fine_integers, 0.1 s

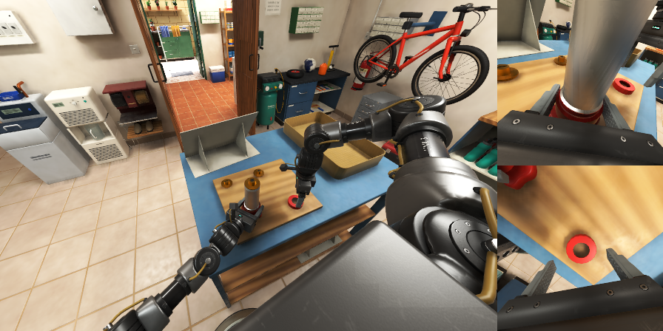R 405 -452 906, 0 0 -100, 77 -64 0, 95. L 472 -264 888, 49 -84 -25, -86 -50 0, 73. Base. Camera 122 -42 1506, 63 -36 -69, -50 -87 0
40488,-45237,90618,-28431,-13261,-34,9506,47214,-26446,88817,18186,-10458,14039,7326,0,0,0

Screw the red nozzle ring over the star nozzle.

40586,-45312,89293,-28443,-13238,-46,8506,47206,-26455,88837,18187,-10455,14030,6337,21,0,-1
